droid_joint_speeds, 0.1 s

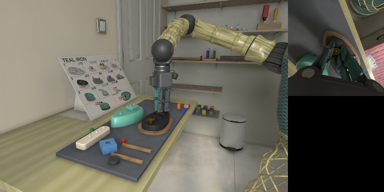R joints 119 40 59 113 -73 -71 -128, 674 -130 70, -1 0 -100, -22 97 0, 20. Torso joints 510. Camera 830 582 306, -11 -96 -25, -99 12 0

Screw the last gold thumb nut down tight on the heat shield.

[0.12, -0.03, -0.15, 0.01, 0.09, 0.14, 1.87, 0.87, 0.002]
